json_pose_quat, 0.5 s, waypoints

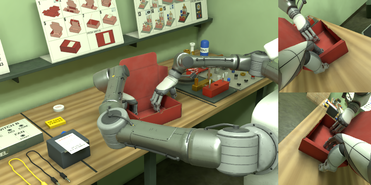R 687 -164 819, 0 -3 -100, 21 98 -2, 64, tips 12 13 134, 26 98 135, 6 89 135, -12 89 131. L 724 42 820, 1 8 -100, 16 98 8, 3, tips 17 -41 133, 26 -60 134, 6 -60 134, -11 -61 130. Base. Camera -261 893 1573, 66 -62 -43, -69 -72 -2
{"right": {"position": [0.687, -0.164, 0.819], "rotation": [0.002, 0.106, 0.994, -0.013], "gripper": 0.064, "thumb": [0.012, 0.013, 0.134], "index": [0.026, 0.098, 0.135], "middle": [0.006, 0.089, 0.135], "ring": [-0.012, 0.089, 0.131]}, "left": {"position": [0.724, 0.042, 0.820], "rotation": [0.002, 0.081, 0.996, 0.038], "gripper": 0.003, "thumb": [0.017, -0.041, 0.133], "index": [0.026, -0.060, 0.134], "middle": [0.006, -0.060, 0.134], "ring": [-0.011, -0.061, 0.130]}, "base": [0.000, 0.000, 0.000]}

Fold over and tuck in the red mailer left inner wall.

{"right": {"position": [0.686, -0.165, 0.808], "rotation": [-0.003, 0.107, 0.994, -0.027], "gripper": 0.063, "index": [0.025, 0.093, 0.135], "middle": [0.005, 0.091, 0.136]}, "left": {"position": [0.724, 0.042, 0.804], "rotation": [0.009, 0.080, 0.991, 0.105], "gripper": 0.000, "thumb": [0.022, -0.076, 0.114], "index": [0.021, -0.044, 0.126], "middle": [0.006, -0.052, 0.130], "ring": [-0.011, -0.060, 0.130]}}
